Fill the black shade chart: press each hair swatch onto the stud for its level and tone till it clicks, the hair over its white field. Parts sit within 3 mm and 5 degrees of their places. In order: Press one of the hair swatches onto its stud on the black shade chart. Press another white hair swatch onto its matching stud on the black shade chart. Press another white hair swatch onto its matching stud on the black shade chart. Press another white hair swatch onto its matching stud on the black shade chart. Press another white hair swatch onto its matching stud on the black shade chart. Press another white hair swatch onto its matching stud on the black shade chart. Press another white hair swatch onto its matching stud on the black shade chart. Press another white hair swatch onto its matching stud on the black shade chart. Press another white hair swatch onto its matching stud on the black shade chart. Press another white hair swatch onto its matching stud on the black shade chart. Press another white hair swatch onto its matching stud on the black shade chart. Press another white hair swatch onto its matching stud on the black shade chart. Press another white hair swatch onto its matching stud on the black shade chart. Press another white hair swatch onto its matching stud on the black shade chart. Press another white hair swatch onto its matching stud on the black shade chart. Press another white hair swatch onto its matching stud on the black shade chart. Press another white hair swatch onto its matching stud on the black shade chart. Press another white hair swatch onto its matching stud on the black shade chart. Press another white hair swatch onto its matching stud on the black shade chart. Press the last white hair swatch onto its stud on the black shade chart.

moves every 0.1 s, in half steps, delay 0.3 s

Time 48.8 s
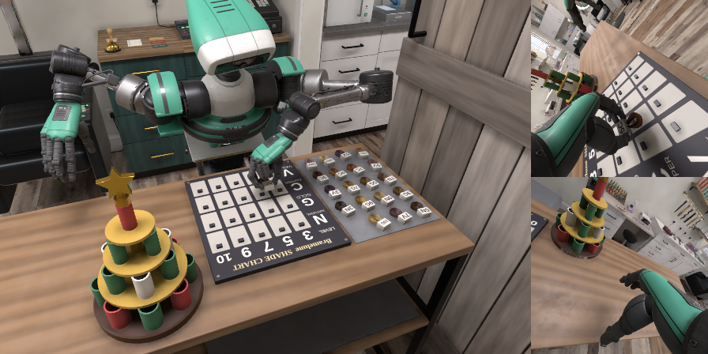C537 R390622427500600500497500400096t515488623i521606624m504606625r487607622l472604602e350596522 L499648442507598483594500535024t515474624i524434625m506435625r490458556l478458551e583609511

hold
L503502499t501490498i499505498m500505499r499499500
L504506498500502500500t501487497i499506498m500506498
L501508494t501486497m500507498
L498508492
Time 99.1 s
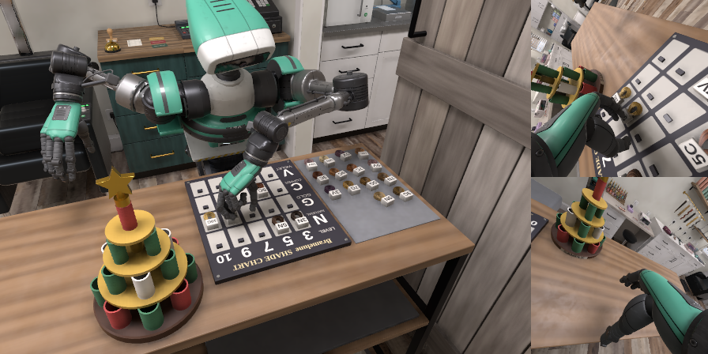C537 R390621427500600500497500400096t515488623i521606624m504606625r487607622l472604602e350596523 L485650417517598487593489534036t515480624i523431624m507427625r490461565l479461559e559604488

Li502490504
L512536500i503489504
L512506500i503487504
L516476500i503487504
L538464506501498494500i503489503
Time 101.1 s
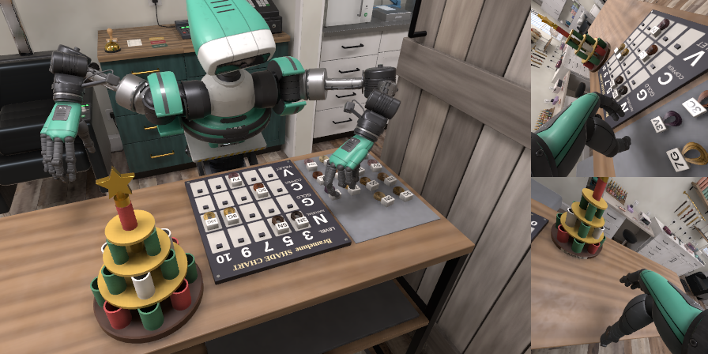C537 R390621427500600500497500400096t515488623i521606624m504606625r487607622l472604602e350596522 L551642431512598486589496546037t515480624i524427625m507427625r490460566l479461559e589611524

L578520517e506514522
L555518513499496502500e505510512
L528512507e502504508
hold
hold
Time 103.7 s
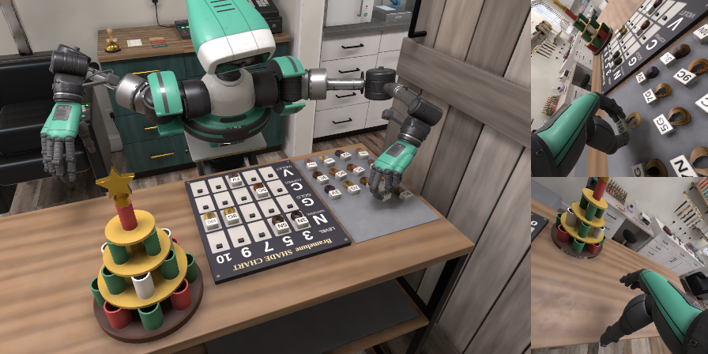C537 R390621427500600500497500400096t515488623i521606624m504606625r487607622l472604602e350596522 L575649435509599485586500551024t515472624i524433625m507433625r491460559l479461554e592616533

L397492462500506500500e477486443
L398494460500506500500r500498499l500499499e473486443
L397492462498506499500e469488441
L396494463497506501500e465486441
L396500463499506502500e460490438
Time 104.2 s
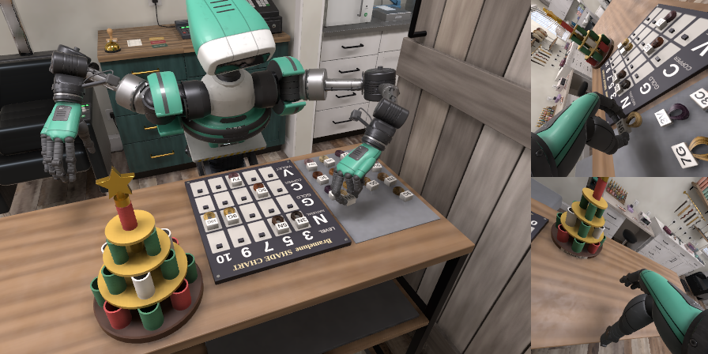C537 R390622427500600500497500400096t515488623i521606624m504606625r487607622l472604602e350597522 L549646425508599485589499546024t515472624i524433625m506433625r490459557l478459551e588612520

L398496460499506502500e454488439
L397502462500506500500e448492438
L397502462498506499500e443492439
L397504462497506501500e439496442
L399508463499506502500e432496442
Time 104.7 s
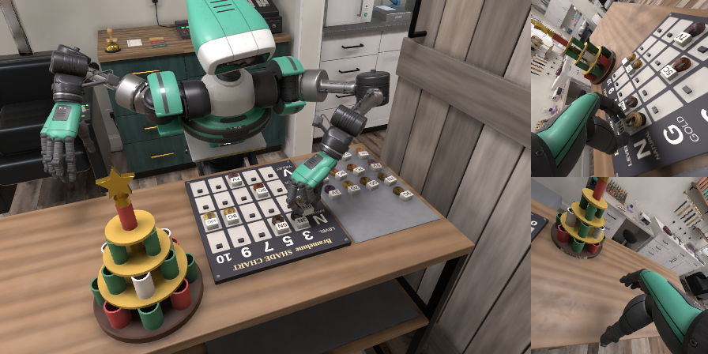C537 R390622427500600500497500400096t515488623i521606624m504606625r487607622l472604602e350596522 L521645415507599485591500541024t515472624i524433625m506433625r490458556l478458551e577608503

L406512467500506500500
L417516471500506500500
L439520478
L462522485497504501500
L483514493
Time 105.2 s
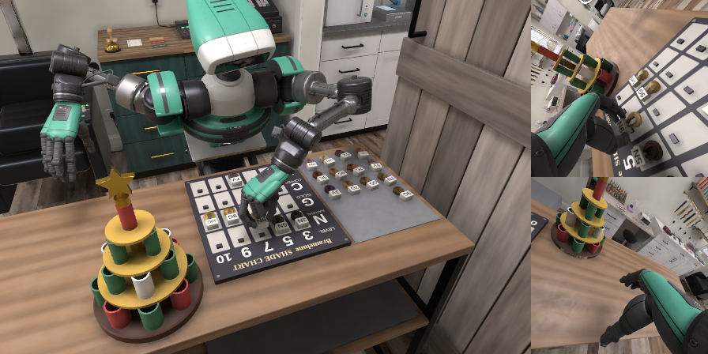C537 R390622427500600500497500400096t515488623i521606624m504606625r487607622l472604602e350596522 L495646405507599485593499536024t515472624i524433625m506433625r490458556l478458551e560607488

hold
hold
hold
hold
L501500498t500491498m500505498
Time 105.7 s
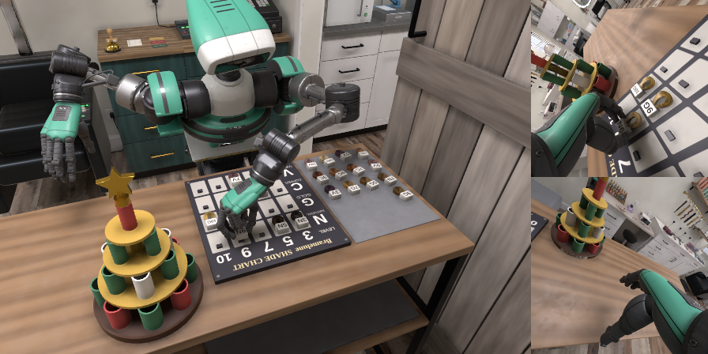C537 R390622427500600500497500400096t515488623i521606624m504606625r487607622l472604602e350596522 L485651401506598484594500533024t515472624i524433625m506433625r490458556l478458551e553609483

L500502496500498500500t500487497i499507498m500506498
L500506493r500499500
L498508492
L498512496
L500514500t502487497
Lm500506498
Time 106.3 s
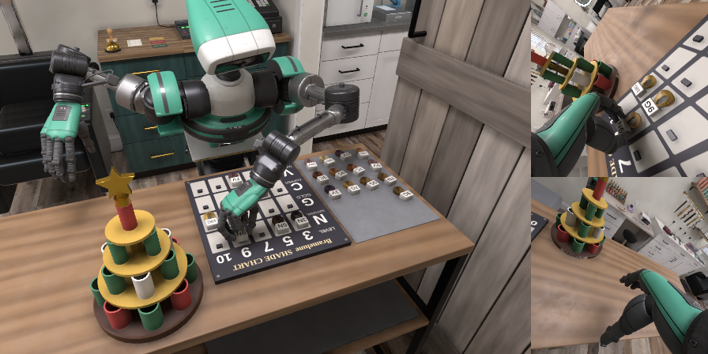C537 R390622427500600500497500400096t515488623i521606624m504606625r487607622l472604602e350596522 L485652400506598484594500534023t514472624i523434625m506433625r490457556l478458551e552610483

hold
L500504500
hold
Lt501490497i500505499m500505498
L500502500t500497500i500502500m500502500
Lt500501500i500499500m500499500
L502500501t500501500i500499500m500498500
L502500501t500501500i500498500m500498500
L500498500t500502500i500497500m500497500
L500494500t500504500i500495500m500496500
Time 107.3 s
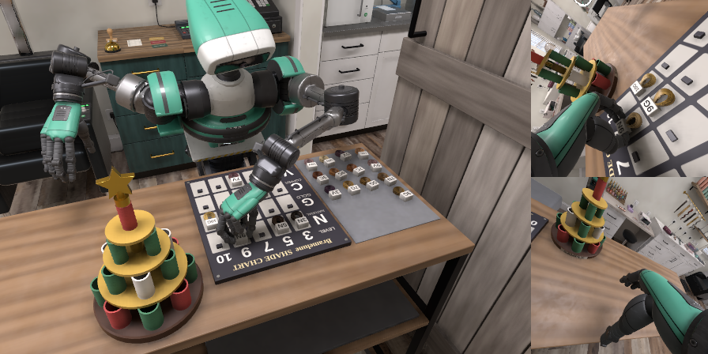C537 R390622427500600500497500400096t515488623i521606624m504606625r487607622l472604602e350596522 L485653400506598484594500534026t514474624i524433625m507433625r490457556l478458551e552611482

L498480499502500497500t500505500i500497500m500497500r500501501l500500501e488480497
L500468500503500490500t501504500i500498500m500498500r500502503l500502504
L516470500505500487500r500501503l500501503
L532480500506500485500i500499500r500502506l501502505
L534494501505500487500r500501505l501500503
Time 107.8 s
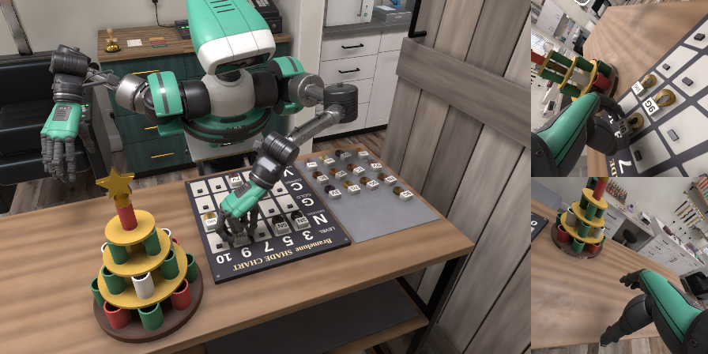C537 R391622427500600500497500400096t515488623i521606624m504606625r487607622l472604602e350596522 L485651400508598485594498534034t514478624i524428625m507428625r490457557l478458551e551609482

L522504501503500490500r500500504l500500503
L509514501r500500503l500500502
L502522501
L502532501r500500502l500500501
L504544500r500500501l501500501
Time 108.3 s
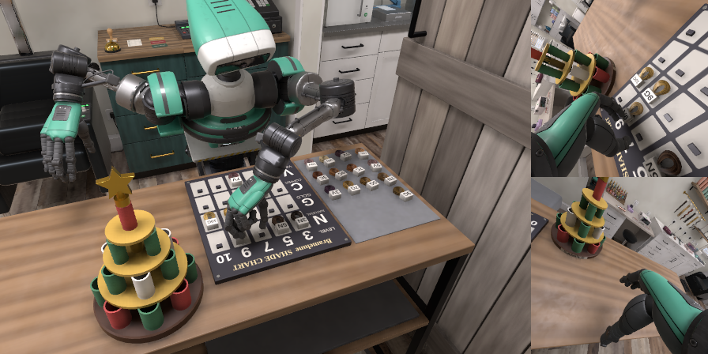C537 R390622427500600500497500400096t515488623i521606624m504606625r487607622l472604602e350597522 L492648400519598489593486534036t515479624i524427625m507428625r490459563l478460557e548605482

L504546500502500497500
Li502495502
Li503492503l500501501
Li503491504m500499501
L512534500i503490505
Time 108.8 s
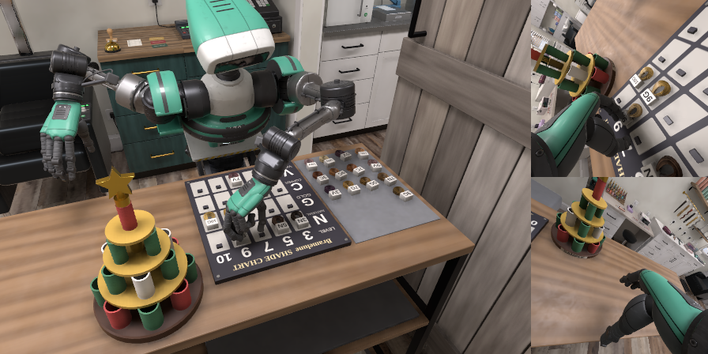C537 R390621427500600500496500400096t515488623i521606624m504606625r487607622l472604602e350596522 L490650400516598486593489534034t515479624i522433622m507428625r490459566l479460559e549607482

L512506500i504489505e495490501
L515478502i504488504e492476502
L532468512i504490502
L555462525498500499500i501498500
L580472537499498502500i498505498
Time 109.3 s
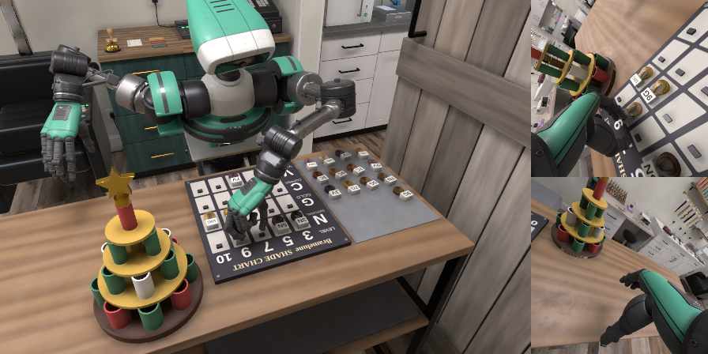C537 R390622427500600500497500400096t515488623i521606624m504606625r487607622l472604602e350596522 L492649400517598488593488534037t515479624i524427627m507427626r490459566l479461559e549607482

L594482541499498502500i497507498e575496550
L598492538501498503500e572498555
L596494537500498504500
L597498540500498504500
L596496541
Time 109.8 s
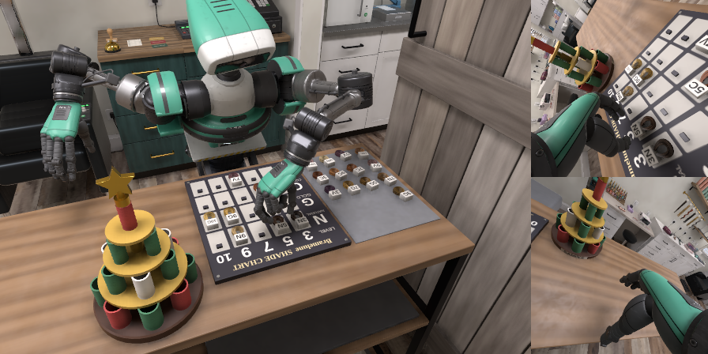C537 R390621427500600500497500400096t515488623i521606624m504606625r487607622l472604602e350596522 L510642408517598487593488535038t515479624i524426626m507427626r490459566l479461559e562604490

L598498542501498503500e550508561
L597498540500496504500
L597500540
L596504541499498502500
L597502540499498502500
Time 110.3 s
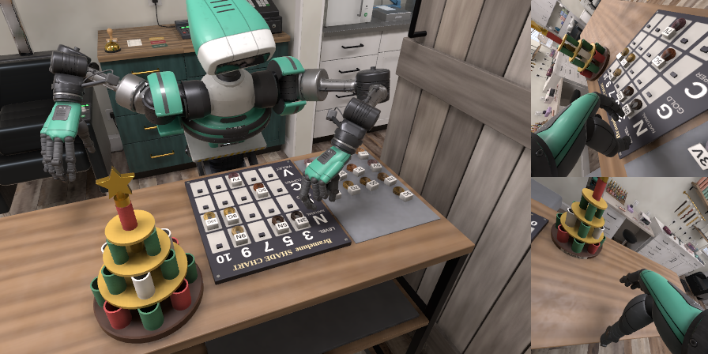C537 R390621427500600500497500400096t515488623i521606624m504606625r487607622l472604602e350596522 L536641418514598487593492537037t515479624i524427626m507427626r490459566l479461559e579607506

L597504540501498503500e525510553
L597504540500498504500
L596504541
L596506541501498503500
L595508539500498504500
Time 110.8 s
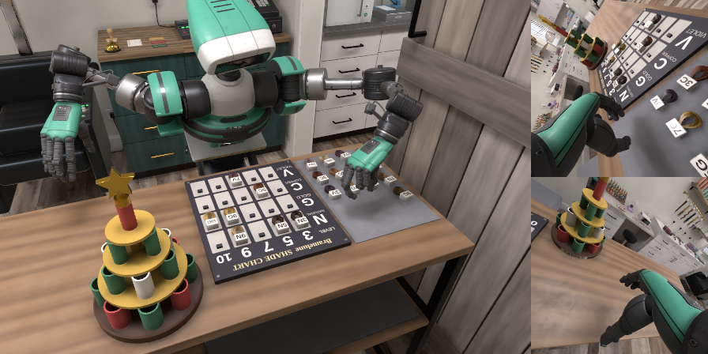C537 R390622427500600500497500400096t515488623i521606624m504606625r487607622l472604602e350596522 L561642429511598486592495539037t515479624i524427626m507427626r490459566l479461559e588611521

L591512538498498503500e510510531
L584512534499498502500e507506525
L566514529499498502500e504504521
L548516521
L525512512
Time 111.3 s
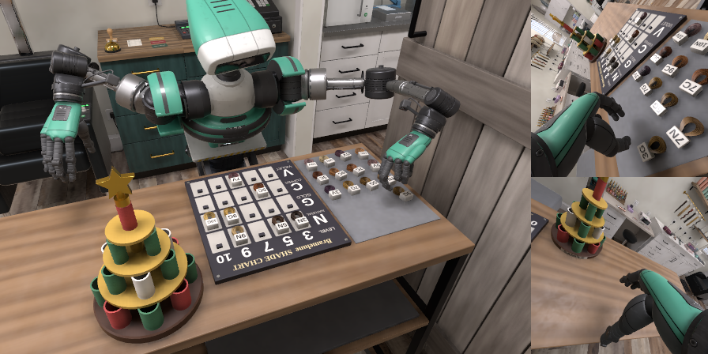C537 R390622427500600500497500400096t515488623i521606624m504606625r487607622l472604602e350596522 L586644439508598484591499540037t515479624i524427626m507427626r490459566l479461559e592615532

hold
hold
hold
hold
L501520498502498501500
